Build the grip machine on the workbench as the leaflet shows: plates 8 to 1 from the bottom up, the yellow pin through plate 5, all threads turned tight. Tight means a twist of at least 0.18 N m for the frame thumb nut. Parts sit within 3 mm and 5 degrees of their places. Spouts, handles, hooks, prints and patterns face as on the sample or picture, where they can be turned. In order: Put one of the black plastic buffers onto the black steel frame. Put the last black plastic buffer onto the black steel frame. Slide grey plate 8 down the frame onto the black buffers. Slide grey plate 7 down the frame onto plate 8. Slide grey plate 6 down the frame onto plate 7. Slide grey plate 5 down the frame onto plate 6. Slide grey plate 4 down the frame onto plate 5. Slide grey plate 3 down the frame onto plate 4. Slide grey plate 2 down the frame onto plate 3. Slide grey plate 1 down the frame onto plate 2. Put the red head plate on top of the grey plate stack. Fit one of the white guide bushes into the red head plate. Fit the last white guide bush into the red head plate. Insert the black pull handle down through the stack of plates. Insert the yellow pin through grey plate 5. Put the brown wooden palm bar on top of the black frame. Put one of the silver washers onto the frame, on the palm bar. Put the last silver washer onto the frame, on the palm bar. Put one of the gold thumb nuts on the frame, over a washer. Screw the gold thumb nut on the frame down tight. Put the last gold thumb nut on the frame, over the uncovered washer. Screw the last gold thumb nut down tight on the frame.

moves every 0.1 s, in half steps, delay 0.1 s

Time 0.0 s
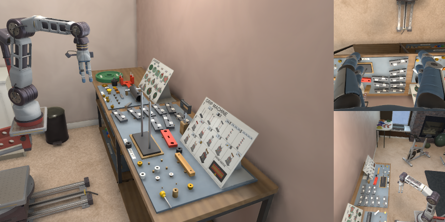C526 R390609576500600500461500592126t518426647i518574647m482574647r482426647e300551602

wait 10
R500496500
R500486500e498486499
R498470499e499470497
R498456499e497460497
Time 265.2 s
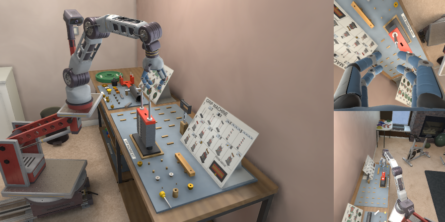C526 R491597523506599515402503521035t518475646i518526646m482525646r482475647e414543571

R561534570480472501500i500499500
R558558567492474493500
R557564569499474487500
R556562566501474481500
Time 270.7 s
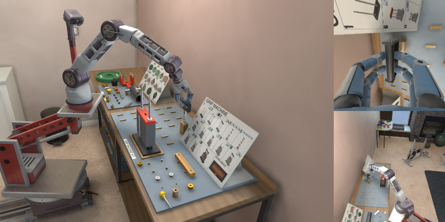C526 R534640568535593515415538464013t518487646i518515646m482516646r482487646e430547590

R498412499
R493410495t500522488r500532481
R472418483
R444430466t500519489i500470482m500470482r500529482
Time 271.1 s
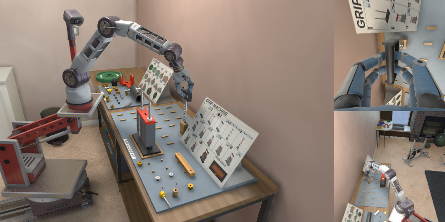C526 R533623568535592515415538464001t518492644i518509644m482511644r482492644e426543591

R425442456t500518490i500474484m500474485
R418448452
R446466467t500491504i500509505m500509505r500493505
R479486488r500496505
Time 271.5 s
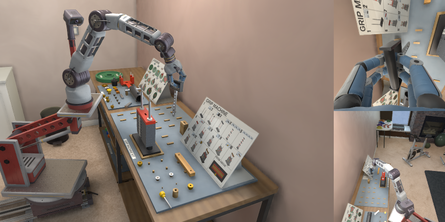C526 R522611560535592515415538464000t518495643i518504642m482507642r482497642e414535591

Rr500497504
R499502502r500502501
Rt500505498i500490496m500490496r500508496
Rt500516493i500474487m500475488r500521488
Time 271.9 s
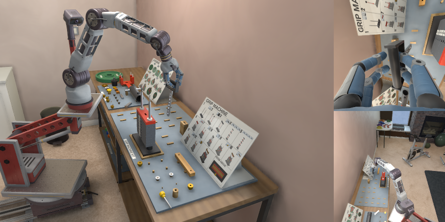C526 R517609558535592515415538464011t518487646i518514647m482516647r482493647e412534591

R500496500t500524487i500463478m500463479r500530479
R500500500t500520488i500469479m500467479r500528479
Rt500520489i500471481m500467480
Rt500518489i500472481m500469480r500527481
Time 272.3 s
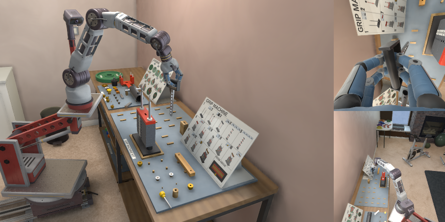C526 R517609558535592515415538464000t518494643i518503643m482509644r482499643e412534591

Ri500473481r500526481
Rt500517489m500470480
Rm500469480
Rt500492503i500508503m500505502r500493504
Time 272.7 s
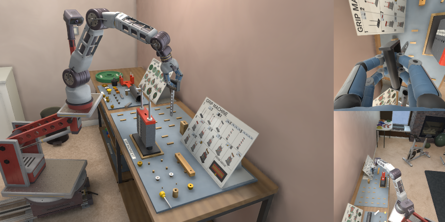C526 R517609558535592515415538464000t518495643i518503643m482509644r482500643e413534591

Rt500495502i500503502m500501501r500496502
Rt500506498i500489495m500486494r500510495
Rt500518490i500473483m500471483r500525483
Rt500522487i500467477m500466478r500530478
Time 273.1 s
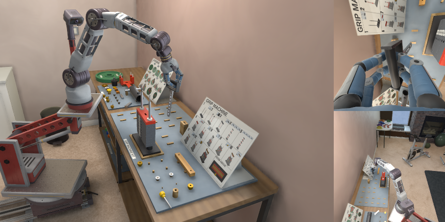C526 R517609558535592515415538464000t518491645i518507645m482511646r482497644e413534591

R500494500i500469479m500467479r500529480
R500480500t500519489
R498464499
R498454499
